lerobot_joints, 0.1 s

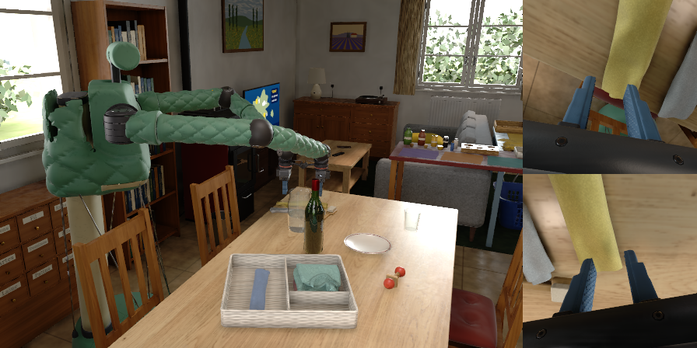R joints 89 20 -113 60 101 -69 -116, 994 -127 72, 0 0 -100, 43 90 0, 33. L joints 95 14 -119 83 99 -63 41, 835 -51 72, 0 0 -100, -43 -91 0, 33. Torso joints 699. Base. Camera 171 -2037 811, 25 92 -30, 97 -26 0
{"right_j1.pos": 89.4, "right_j2.pos": 19.7, "right_j3.pos": -112.7, "right_j4.pos": 60.3, "right_j5.pos": 100.8, "right_j6.pos": -69.4, "right_j7.pos": -115.9, "right_grip.pos": 30, "left_j1.pos": 95.3, "left_j2.pos": 14.0, "left_j3.pos": -119.1, "left_j4.pos": 83.0, "left_j5.pos": 98.7, "left_j6.pos": -62.9, "left_j7.pos": 40.6, "left_grip.pos": 30, "t1.pos": 698.8, "forward.pos": 0.0, "left.pos": 0.0, "turn_left.pos": 0.0}

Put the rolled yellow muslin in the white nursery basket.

{"right_j1.pos": 89.3, "right_j2.pos": 19.6, "right_j3.pos": -112.7, "right_j4.pos": 60.2, "right_j5.pos": 100.8, "right_j6.pos": -69.4, "right_j7.pos": -115.8, "right_grip.pos": 30, "left_j1.pos": 95.2, "left_j2.pos": 14.0, "left_j3.pos": -119.1, "left_j4.pos": 82.7, "left_j5.pos": 98.6, "left_j6.pos": -62.9, "left_j7.pos": 40.4, "left_grip.pos": 30, "t1.pos": 698.8, "forward.pos": 0.0, "left.pos": -0.1, "turn_left.pos": 0.0}
